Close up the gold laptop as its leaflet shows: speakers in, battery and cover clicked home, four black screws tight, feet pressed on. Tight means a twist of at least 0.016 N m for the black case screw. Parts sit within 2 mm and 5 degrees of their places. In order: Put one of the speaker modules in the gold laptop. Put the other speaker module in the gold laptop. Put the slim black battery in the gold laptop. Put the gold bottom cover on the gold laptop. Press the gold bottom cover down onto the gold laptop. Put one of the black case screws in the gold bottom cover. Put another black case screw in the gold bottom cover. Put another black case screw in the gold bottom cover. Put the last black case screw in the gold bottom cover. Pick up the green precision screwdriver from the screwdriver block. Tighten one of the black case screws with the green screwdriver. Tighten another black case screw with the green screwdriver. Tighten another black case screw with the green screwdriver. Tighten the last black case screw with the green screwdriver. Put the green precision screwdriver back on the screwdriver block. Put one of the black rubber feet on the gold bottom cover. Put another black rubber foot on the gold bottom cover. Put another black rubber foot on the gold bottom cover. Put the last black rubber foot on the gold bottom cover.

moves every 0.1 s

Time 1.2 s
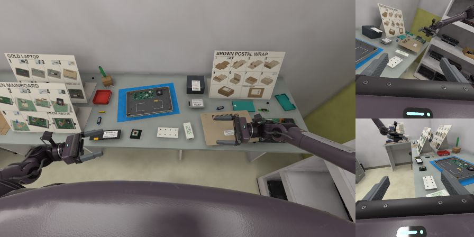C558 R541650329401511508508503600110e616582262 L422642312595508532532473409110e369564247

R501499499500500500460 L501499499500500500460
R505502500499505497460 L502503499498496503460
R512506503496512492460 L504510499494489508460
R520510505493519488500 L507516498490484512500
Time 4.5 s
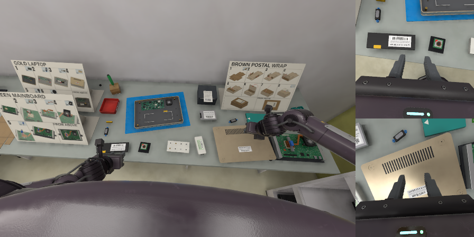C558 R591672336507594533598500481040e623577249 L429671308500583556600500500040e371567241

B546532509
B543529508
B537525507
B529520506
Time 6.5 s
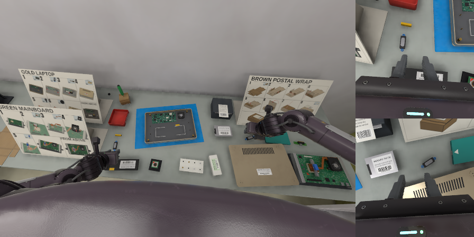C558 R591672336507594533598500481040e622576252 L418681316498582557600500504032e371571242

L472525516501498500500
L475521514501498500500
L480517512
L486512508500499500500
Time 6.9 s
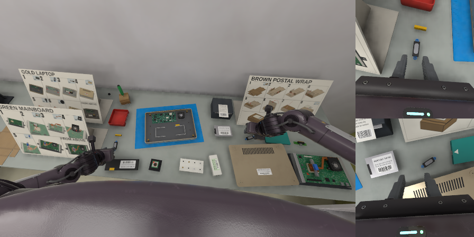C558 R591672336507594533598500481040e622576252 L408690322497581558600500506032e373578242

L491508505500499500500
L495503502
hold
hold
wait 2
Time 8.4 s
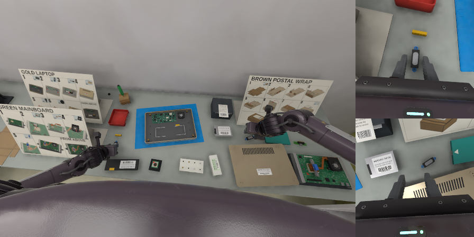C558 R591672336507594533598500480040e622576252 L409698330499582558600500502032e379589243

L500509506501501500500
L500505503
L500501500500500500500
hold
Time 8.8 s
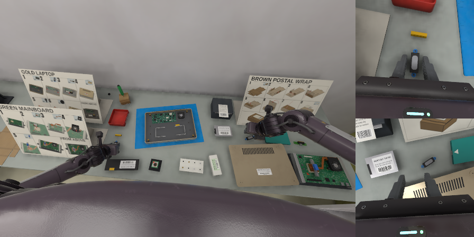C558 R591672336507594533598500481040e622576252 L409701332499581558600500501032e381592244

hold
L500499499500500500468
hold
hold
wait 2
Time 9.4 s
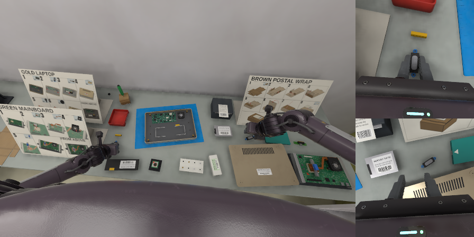C558 R591672336507594533598500481040e622576252 L409701332499581558600500501017e381592244

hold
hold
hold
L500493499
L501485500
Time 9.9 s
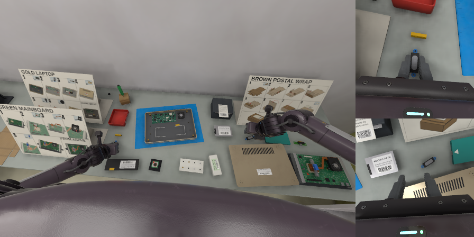C558 R591672336507594533598500481040e622576252 L409699332499581558600500501017e380591244

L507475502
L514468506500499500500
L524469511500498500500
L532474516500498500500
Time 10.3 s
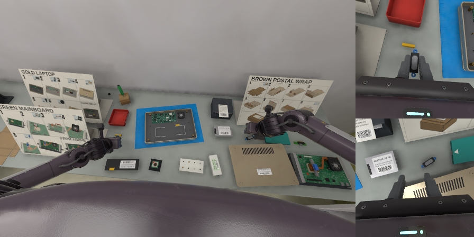C558 R591672336507594533598500481040e622576252 L417687336498581558600500503017e377586245

L538484519500498500500
L541494520500498500500
L543498520501498500500
L543499520501498500500e530533513
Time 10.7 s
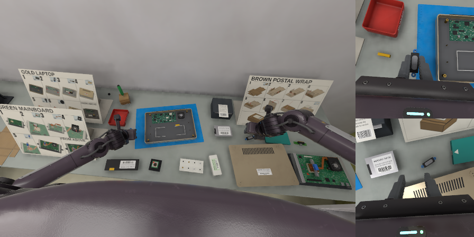C558 R591672336507594533598500481040e622576252 L436684345496581558600500506017e385597249

L543499520500498500500
L541500519500498500500
L535502517500498500500
L528505513
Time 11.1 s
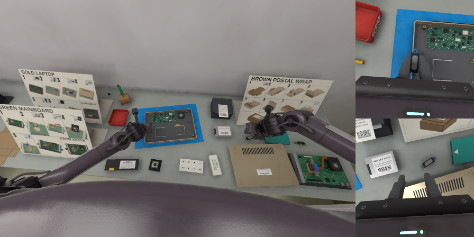C558 R591672336507594533598500481040e621576252 L452685354494581558600501510017e398608257

L517507508
L508508503501499500500
L502505500
L500501499
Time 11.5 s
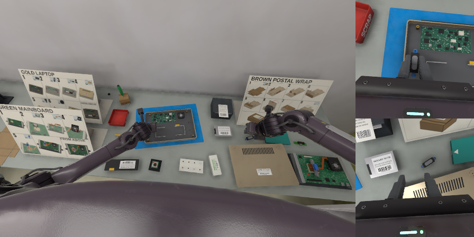C558 R591672336507594533598500481040e621576252 L456688355493581558599501510017e403611260

hold
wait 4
L498500499
hold
hold
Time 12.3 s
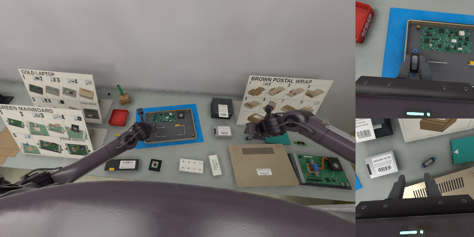C558 R591672336507594533598500481040e621576252 L456688356493581558599501510017e403610260

hold
L501507500
L502515500
L501517499
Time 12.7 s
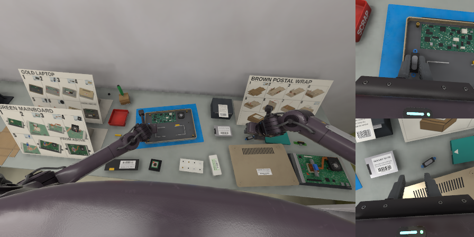C558 R591672336507594533598500481040e621576252 L456692356493581558599501510017e404611261

L501516499
L501510499
hold
L499499499
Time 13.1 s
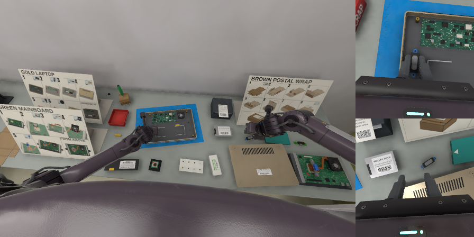C558 R591672336507594533598500481040e621576252 L457696356494581558599501510017e406612262

hold
hold
hold
L500502499
L500504499
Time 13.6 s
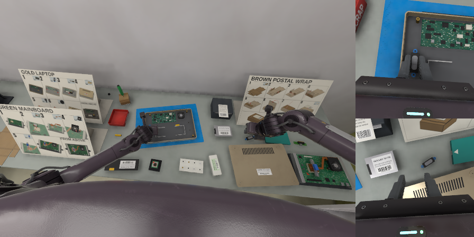C558 R591672336507594533598500481040e621576252 L457696356494581558599501510017e407612262

L499505499
L499505500
hold
hold
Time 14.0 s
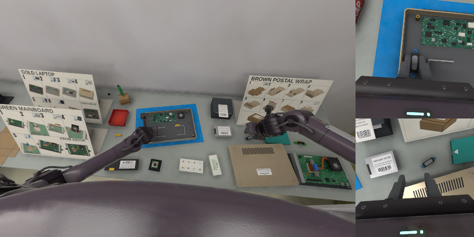C558 R591672336507594533598500481040e621576252 L457698356494581558599500510017e407613263

hold
L499500499500500500511
hold
hold
hold
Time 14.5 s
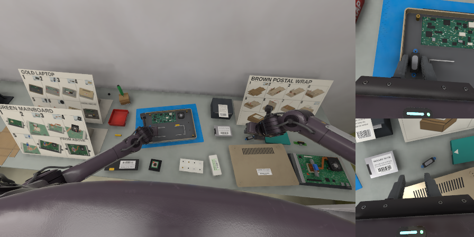C558 R591672336507594533598500481040e621576252 L457698356494581558599501510028e408613262

hold
hold
L500493495
L500482487e491497490
L500481486
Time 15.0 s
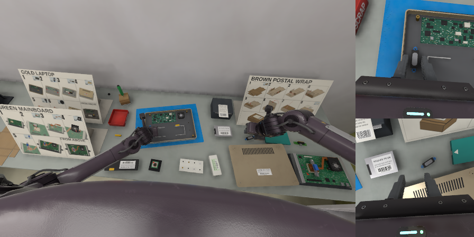C558 R591672336507594533598500480040e621576251 L457694352494581558599500510028e405612260

L500490491
hold
L500500500
hold
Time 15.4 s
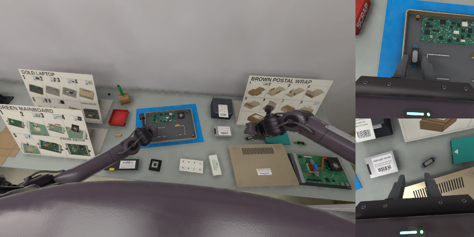C558 R591672336507594533598500481040e621576252 L457692352493581558599501510028e404611259

hold
R501504500500508500492 L489492499497501499500
R504510501500517500500 L477484499494502499500
R506514503500524499500 L468479500492503499500
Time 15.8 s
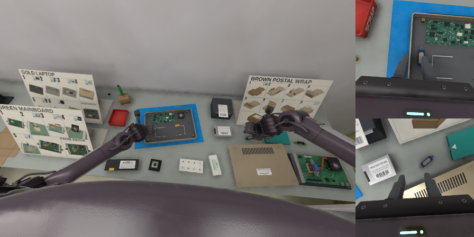C558 R592675337512594532593500464040e620579253 L451688352495585553600500508028e400610257

R507516504501528499500 L463476500491504499500
R507517504501529499500 L461474500491504500500
R508517502500529500500 L461474500490503500500e498500498
R508517502500529500500 L465476499491503499500e502502503
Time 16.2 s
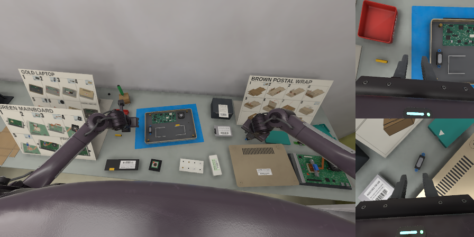C558 R596683338525594523568500427032e614587258 L435677352499591541600500503028e396607254

R508517502500529499500 L471480498492502499500e502500507
R506515502500526499500 L479485499494502500500e502499510
R505513501501522499500 L487490500496501500500e502500509
R504509500501516499500 L493495499
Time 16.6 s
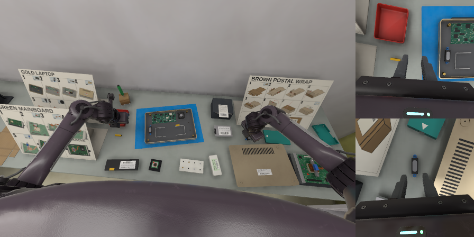C558 R599690339533594513536500407032e606594264 L427671352500594535600500500028e396607256

R503505500500510500500
R502502499500505500500 L500499499
R500500499
hold
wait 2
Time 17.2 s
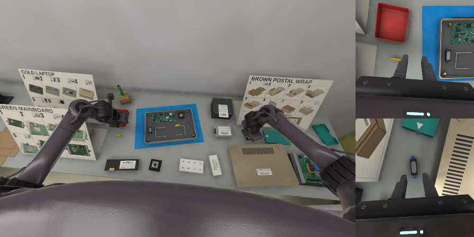C558 R599691340534594510530500405032e603595266 L426671352500594534600500500028e396607256

hold
R500498498 L501499499
hold
hold
hold
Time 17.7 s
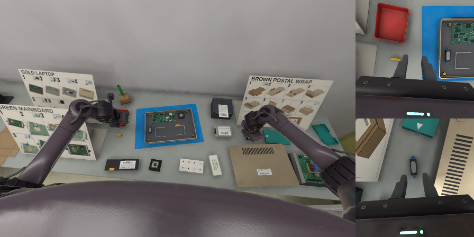C558 R599691339534594510530500405032e603595266 L427671352500594534600500500028e396607256

R507509502
R513518504
R513519504 L500499499
R509515503
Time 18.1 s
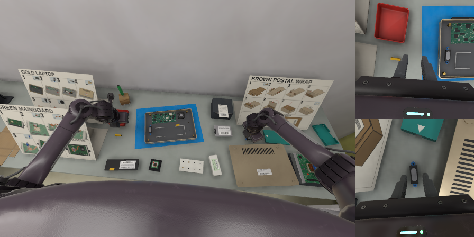C558 R604698341534594510530500405032e601596267 L427671352500594534600500500028e396607256

R506512501
R504509500
R502504500
hold
